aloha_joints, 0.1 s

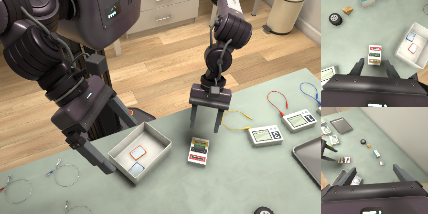R joints 63 113 -34 138 -66 8 -73, 418 -368 334, 65 4 -76, 31 -93 22, 110. L joints 69 16 -73 89 -73 -19 -100, 489 -96 107, 14 -42 -90, -95 -31 0, 60. Torso joints 717. Camera 622 -544 761, -34 52 -78, 85 53 -1
[1.197, 0.278, -1.271, 1.557, -1.270, -0.331, -1.737, 0.55, 1.096, 1.967, -0.600, 2.411, -1.153, 0.138, -1.282, 1.00, 0.717]

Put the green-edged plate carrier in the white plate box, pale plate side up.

[1.223, 0.267, -1.308, 1.541, -1.255, -0.308, -1.725, 0.55, 1.096, 1.966, -0.596, 2.410, -1.156, 0.141, -1.281, 1.00, 0.716]
